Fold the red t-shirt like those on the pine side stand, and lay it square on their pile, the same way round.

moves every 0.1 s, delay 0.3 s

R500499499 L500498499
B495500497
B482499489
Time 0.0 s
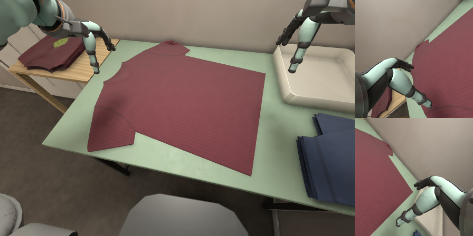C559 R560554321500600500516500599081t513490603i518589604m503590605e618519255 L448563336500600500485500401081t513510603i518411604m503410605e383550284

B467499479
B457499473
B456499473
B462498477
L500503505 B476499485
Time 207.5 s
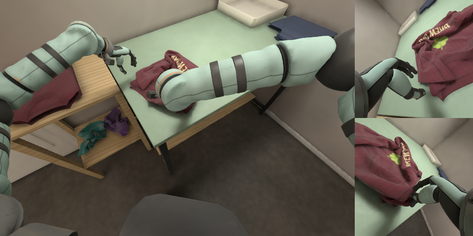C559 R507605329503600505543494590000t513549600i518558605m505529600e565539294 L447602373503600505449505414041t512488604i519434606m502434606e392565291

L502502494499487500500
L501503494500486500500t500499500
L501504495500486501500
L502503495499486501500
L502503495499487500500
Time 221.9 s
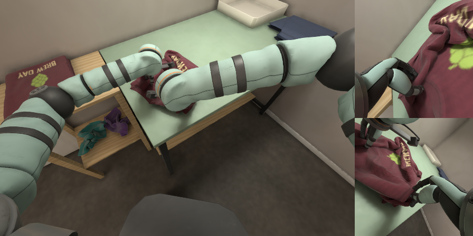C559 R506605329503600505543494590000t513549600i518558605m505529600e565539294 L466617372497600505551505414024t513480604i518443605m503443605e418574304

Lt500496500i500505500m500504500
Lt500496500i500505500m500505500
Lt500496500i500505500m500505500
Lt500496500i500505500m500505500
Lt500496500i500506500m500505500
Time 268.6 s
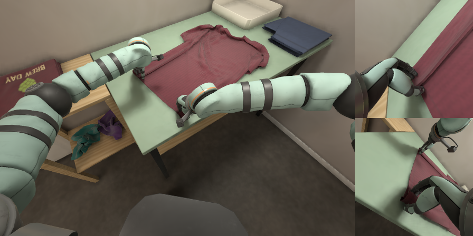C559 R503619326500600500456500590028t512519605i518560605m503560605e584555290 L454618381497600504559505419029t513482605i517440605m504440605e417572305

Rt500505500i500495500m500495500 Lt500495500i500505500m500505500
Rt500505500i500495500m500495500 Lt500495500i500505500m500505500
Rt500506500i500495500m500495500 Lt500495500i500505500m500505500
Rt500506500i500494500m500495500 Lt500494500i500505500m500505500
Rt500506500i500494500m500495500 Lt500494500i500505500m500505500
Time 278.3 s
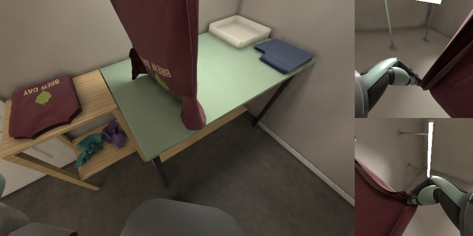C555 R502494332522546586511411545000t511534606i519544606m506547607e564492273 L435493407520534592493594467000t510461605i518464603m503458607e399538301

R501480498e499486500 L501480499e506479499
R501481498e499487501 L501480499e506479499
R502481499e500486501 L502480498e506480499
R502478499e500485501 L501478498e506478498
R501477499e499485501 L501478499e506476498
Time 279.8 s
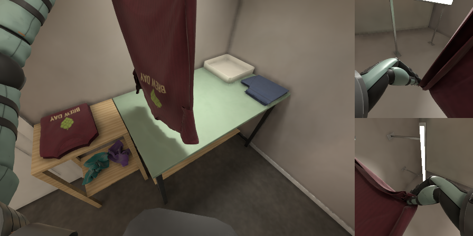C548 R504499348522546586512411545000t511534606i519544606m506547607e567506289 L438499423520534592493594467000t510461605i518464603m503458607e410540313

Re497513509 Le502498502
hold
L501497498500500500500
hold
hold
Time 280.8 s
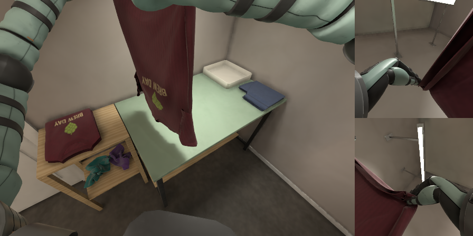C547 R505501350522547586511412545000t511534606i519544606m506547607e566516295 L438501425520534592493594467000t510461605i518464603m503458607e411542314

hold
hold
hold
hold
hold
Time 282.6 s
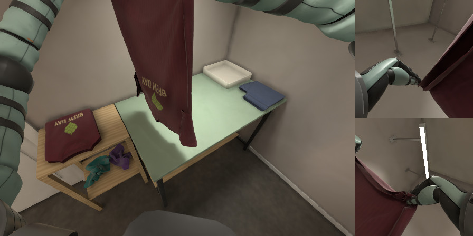C547 R503501349513553583510415552000t511534606i519544606m506547607e568515295 L436502424513540591493592461000t510461605i518464603m503457607e411543314

R495498491490490504500 L494498492492492502500
R496497491490490504500 L494498491492492502500
R496498491490490503500 L494498491492491501500
R495498491490489503500 L494497492492491501500
R494498491489489503500 L494497492492491501500
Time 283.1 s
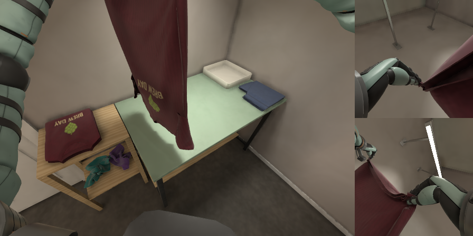C547 R499502345495567574505426568000t511534606i519544606m506547607e571515294 L432502420499552585497585448000t510461604i518463604m503457607e410541314

R494498492489489503500 L493498491491491501500
R494499492489489503500 L493498491491491501500
R495499491489490503500 L493498492492491500500
R495498491489491502500 L494498492492491500500
R494498492489491501500 L494498492492491500500
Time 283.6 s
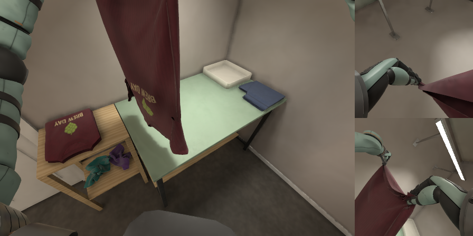C547 R495502341478580555493442581000t511534606i519544606m506547607e572516295 L427502416485565574506576435000t510461604i518463604m503457607e412537314

R494499492490491502500 L494498492492492500500
R495499493491492502500 L494497492492492500500
R496499493491492501500 L495498493493493500500
R496498493491493501500 L495498493494494500500
R496499494492494500500 L495498493494494499500
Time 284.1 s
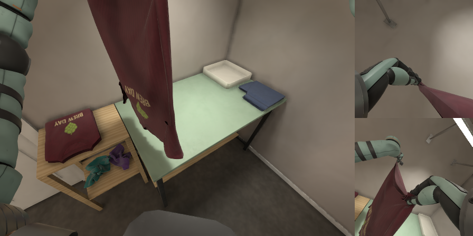C547 R491503336467588533480459589000t511534606i519544606m506547607e571516295 L422503413474576560518565426000t510460604i518462604m503457607e417532315

R497499494494494500500 L496498494495494499500
R498498495495495501500 L498498495496495500500
R499498496 L500498496
R501498497499500500500
L501498497
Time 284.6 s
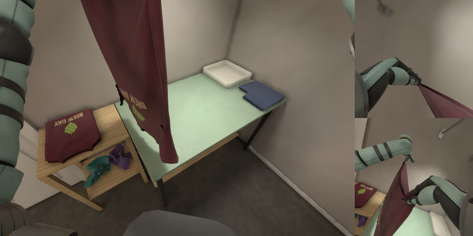C547 R488503333463592515468472591000t511534606i519544606m506547607e569517295 L419503410469582548527556421000t510460604i518462604m503457607e422527315

hold
hold
hold
hold
hold
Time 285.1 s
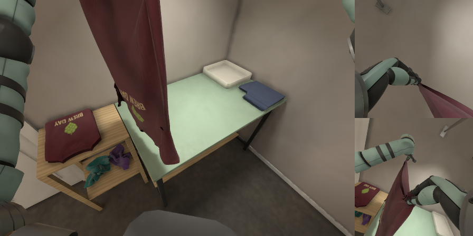C547 R487503333462592513468474591000t511534606i519544606m506547607e568516295 L418503409468583546528555421000t510460604i518462604m503457607e423526315

hold
R501499498
hold
hold
hold
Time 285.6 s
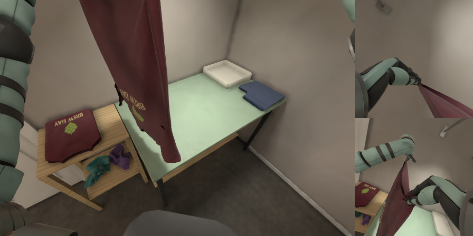C547 R487503333462592513468474591000t511534606i519544606m506547607e568516295 L418503409468583546528555421000t510460604i518462604m503457607e423526315

hold
hold
hold
hold
hold
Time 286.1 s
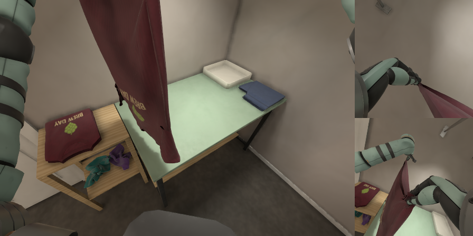C547 R487503333462592513468474591000t511534606i519544606m506547607e568516295 L418503409468583546528555421000t510460604i518462604m503457607e423526315

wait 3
B501499500
B505496500
B511491500
B517487500
R507499503 B522482500
B527478500
B533474500
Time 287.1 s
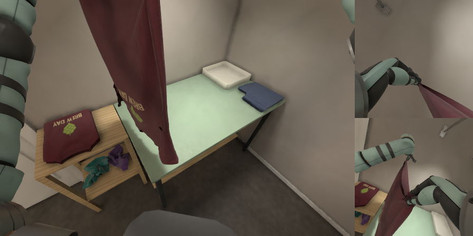C547 R488503333463592513468474591000t511534606i519544606m506547607e569517296 L419503410469583547528555421000t510460604i518462604m503457607e424526316

B537470500
B541467501
B544465501
B547462500
B550460500
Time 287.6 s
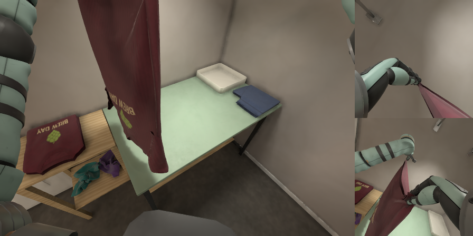C547 R488503334462592513468474591000t511534606i519544606m506547607e567517294 L419503410468583546528555421000t510460604i518462604m503457607e422526314

B552458500
B554457500
B555456500
B554457500
B553457501
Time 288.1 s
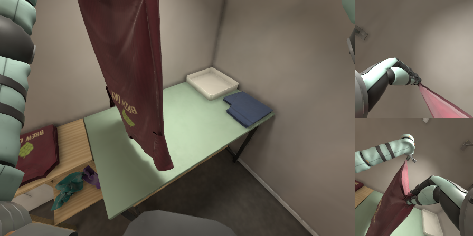C547 R488503333462592513468474591000t511534606i519544606m506547607e566516293 L419503410468583546528555421000t510460604i518462604m503457607e421526313

B553458501
B552459500
B549461500
B546463500
B543465500
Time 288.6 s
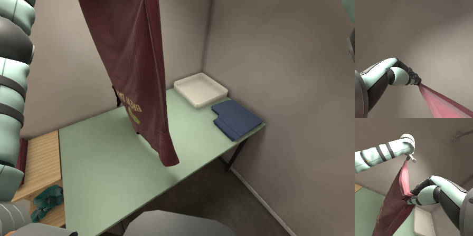C547 R487503333462592513468474591000t511534606i519544606m506547607e565516293 L418503409468583546528555421000t510460604i518462604m503457607e420526312

B539468500
B535472500
B530476500
B525480500
B520484501
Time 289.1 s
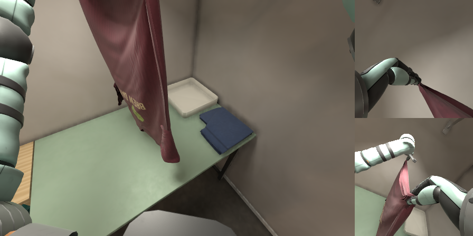C547 R487503333462592513468474591000t511534606i519544606m506547607e565516293 L418503409468583546528555421000t510460604i518462604m503457607e420526312

B515488501
B509493500
hold
B501499500
hold
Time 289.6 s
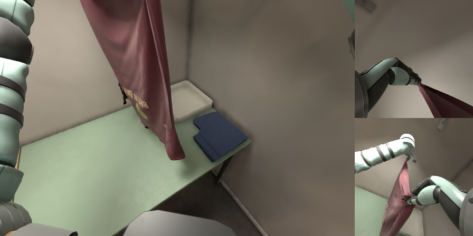C547 R487503332462592513468474591000t511534606i519544606m506547607e567516294 L418503409468583546528555421000t510460604i518462604m503457607e421526313

B501499500
B502498500
B503497500
B504497500
B505496500
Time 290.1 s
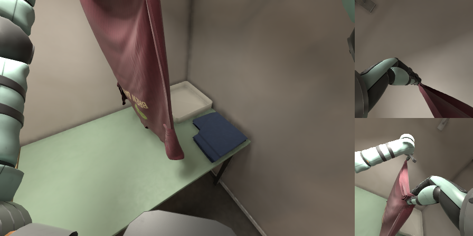C547 R487503333463592513468474591000t511534606i519544606m506547607e569516296 L418503409469583546528555421000t510460604i518462604m503457607e423526316

B505496500
B505496500
B506495500
B507495500
B507495500
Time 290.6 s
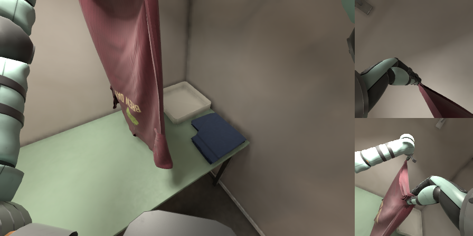C547 R487503333462592513468474591000t511534606i519544606m506547607e568516295 L418503409468583546528555421000t510460604i518462604m503457607e422526315

B507494500
B508493500
B508494500
B508494500
B508493500
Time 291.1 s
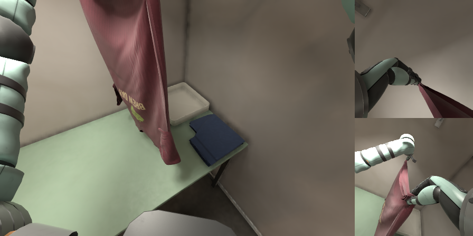C547 R487503333462592513468474591000t511534606i519544606m506547607e568516295 L418503410468583546528555421000t510460604i518462604m503457607e423526315

B508493500
B508494500
B508494500
B508493500
B508494500
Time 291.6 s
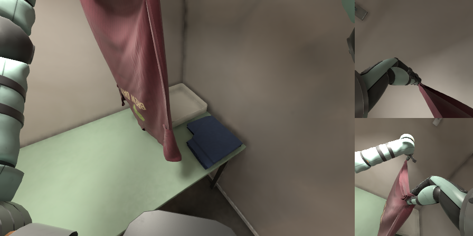C547 R487503333462592513468474591000t511534606i519544606m506547607e568516295 L418503409468583546528555421000t510460604i518462604m503457607e422526315

B507494500
B507494500
B507494500
B507495500
B506496500
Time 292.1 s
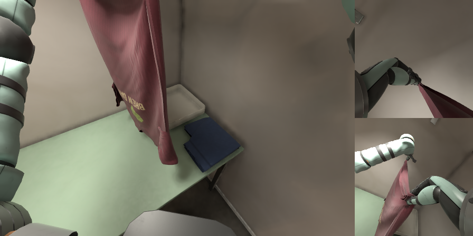C547 R487503333462592513468474591000t511534606i519544606m506547607e568516295 L418503409468583546528555421000t510460604i518462604m503457607e422526314

B505496500
B505496500
B504496500
hold
R500499498
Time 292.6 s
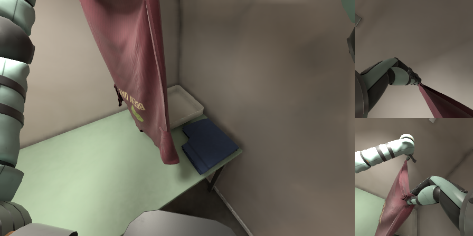C547 R487503333462592513468474591000t511534606i519544606m506547607e568516295 L418503409468583546528555421000t510460604i518462604m503457607e422526314

hold
hold
hold
hold
hold
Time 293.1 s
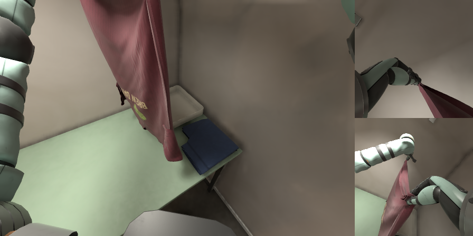C547 R487503333463592513468474591000t511534606i519544606m506547607e568516296 L418503409468583546528555421000t510460604i518462604m503457607e423526315

hold
hold
hold
hold
hold
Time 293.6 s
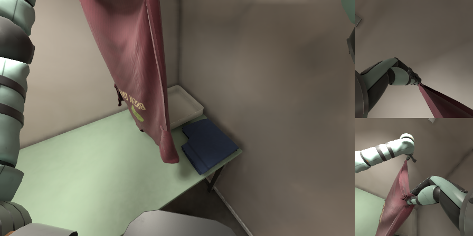C547 R487503333462592513468474591000t511534606i519544606m506547607e568516295 L418503409468583546528555421000t510460604i518462604m503457607e423526315

hold
hold
hold
hold
R504500500 L504499500501501500500
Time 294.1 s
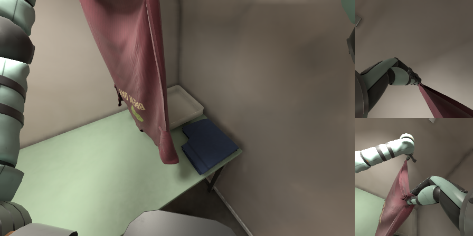C547 R487503333462592513468474591000t511534606i519544606m506547607e568516295 L418503409468583546528555421000t510460604i518462604m503457607e423526315

R506501503501501499500 L507501502502503500500
R508501504501502499500 L508502503503504500500
R509502504501502499500 L508502504503505500500
R509502505501502499500 L509502505502505500500
R508502505501503498500 L509502504503504499500
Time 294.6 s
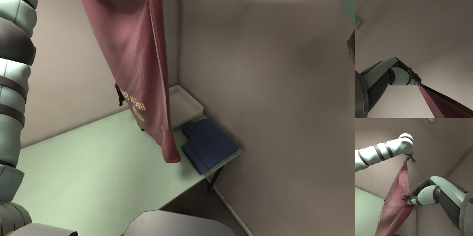C547 R489504335463592514468474591000t511534606i519544606m506547607e569517296 L420504411470582549526556421000t510460604i518462604m503457607e423527315

R508503504501503498500 L508503504503504499500
R508504503501502499500 L507505504502505499500
R507506503501502499500 L508506503502504499500
R506506504501502498500 L507505503502504500500
R505506503501502498500 L505506502502503500500
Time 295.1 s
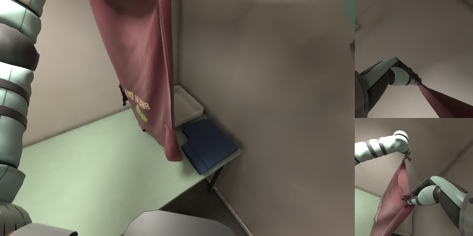C547 R493506338466593517472473592000t511534606i519544606m506547607e571518296 L424506415475580555520560422000t510460604i518462604m503457607e421530316

R504507500 L503507500501502499500
R502508498500501499500 L502508499
R501509498500501498500 L501509498
R500510498500501498500 L500510497499499500500
R500512498 L500511497498499500500
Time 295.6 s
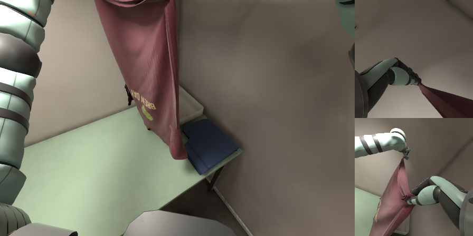C547 R495511340469593519474472593000t511534606i519544606m506547607e573520296 L426511417479579558516561423000t510460604i518463604m503457607e419534316

R499513497499501499500 L500512497498499500500
R499513496 L499513497498499499500
R498513496499501499500 L498513497497499499500
R498513496499501499500 L498513496497499499500
R498512496499500499500 L498511495498499499500
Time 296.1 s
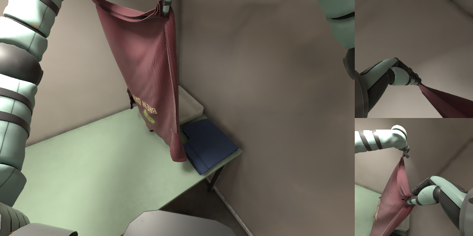C547 R494518340472594519475474593000t511534606i519544606m506547607e574523297 L426518417479580556517559421000t510460604i518463604m503457607e417538316

R498510496499500499500 L498510495498499500500
R497509495499500499500 L498509495498498500500
R497510494499500499500e496506503 L497509495498498499500
R496510494e497507503 L496509494498499499500
R495509494500500499500e495506503 L495508494498499500500
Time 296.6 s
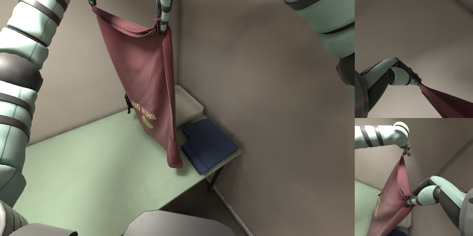C547 R492526339474595518475476594000t511534606i519544606m506547607e575526298 L424526415478583552520556419000t510460604i518463604m503457607e414543316

R495508493 L494508493498498500500
R495507493499500499500 L495507493498498499500
R494506492499500499500 L495507493498498499500
R494506492 L494506492499498500500
R494506492 L494505492499498500500
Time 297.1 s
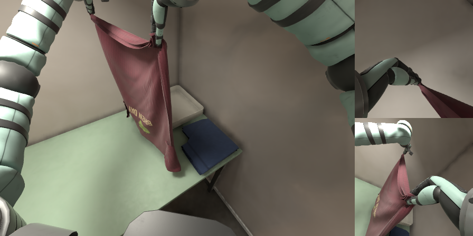C547 R489532336476596517475477594000t511534606i519544606m506547607e573528300 L421532413477585548523552418000t510460604i518462604m503457607e411546315

R494506492499500499500 L494504492498498499500e495500498
R494505492 L494505493498498499500e494501496
R494504493 L494504493
R495504493500499500500 L495503493499499500500
R495503493 L495503493498498500500
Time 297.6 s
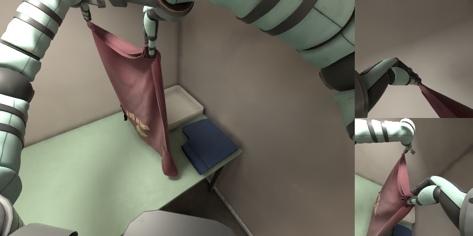C547 R485537333477596516475479594000t511534606i519544606m506547607e570528300 L417536410477587544527549417000t510460604i518462604m503457607e407549313

R496502494 L496502493
R497502494 L497501494499499499500
R498500496500500499500 L498500496
R500499497 L500499497500499500500
L501498498
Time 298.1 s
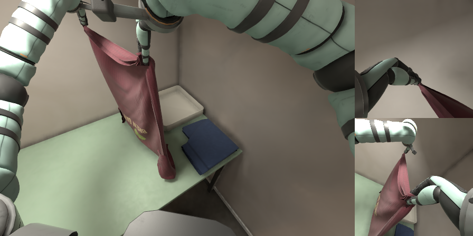C547 R482540330477596515474479594000t511534606i519544606m506547607e568529300 L413540407476588542529547417000t510460604i518462604m503457607e404550311

hold
R502498499
hold
L502497498
hold
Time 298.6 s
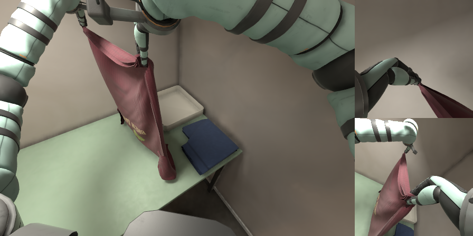C547 R481540330478596515474479594000t511534606i519544606m506547607e568528300 L413540407476588541530547417000t510460604i518462604m503457607e403551311

hold
B499501500
B493505500
L501498497 B481514500
B470522500
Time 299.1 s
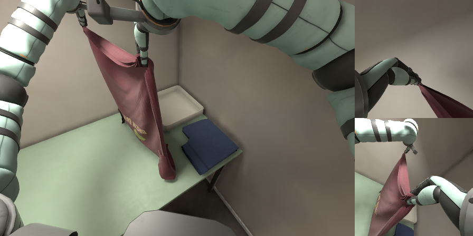C547 R481540330478596515474479594000t511534606i519544606m506547607e568528300 L413540407476588541530547417000t510460604i518462604m503457607e403550311

B462528501
B459530501
B461529500
B469523500
B481514501
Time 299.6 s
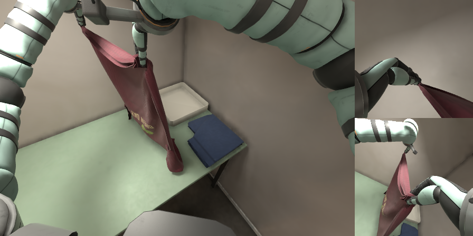C547 R480540329478596515474479594000t511534606i519544606m506547607e568527301 L412539405476588541530547417000t510460604i518462604m503457607e403551311

hold
hold
hold
hold
hold
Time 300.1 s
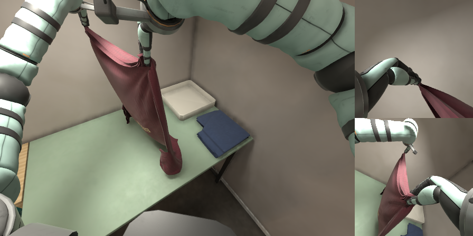C547 R483540331478596516474479594000t511534606i519544606m506547607e571529303 L415540407476588542530547417000t510460604i518462604m503457607e407550314

hold
hold
hold
hold
hold
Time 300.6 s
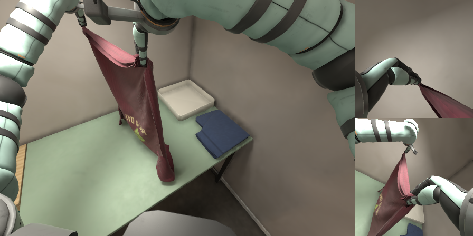C547 R481540329478596516474479594000t511534606i519544606m506547607e568528301 L413540406476588541530547417000t510460604i518462604m503457607e403551311

R502499499
hold
L497497495
hold
hold
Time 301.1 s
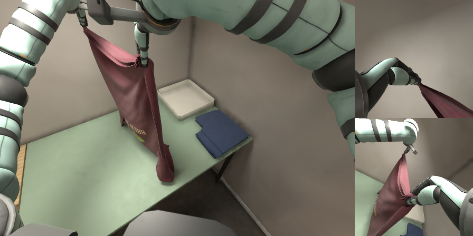C547 R481540330478596515474479594000t511534606i519544606m506547607e567528300 L413540406476588541530547417000t510460604i518462604m503457607e403550310

hold
hold
hold
R501498498
hold
